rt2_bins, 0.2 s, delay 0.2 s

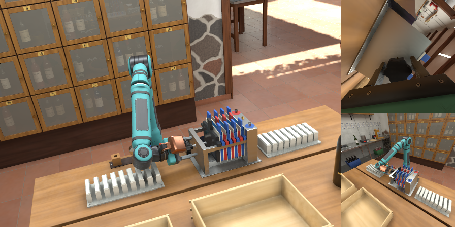R 514 188 996, -29 95 -11, -73 -15 66, 66. Base. Camera 1771 101 1829, -89 1 -46, 7 99 -12

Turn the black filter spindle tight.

0 129 128 128 147 46 123 103 128 128 128
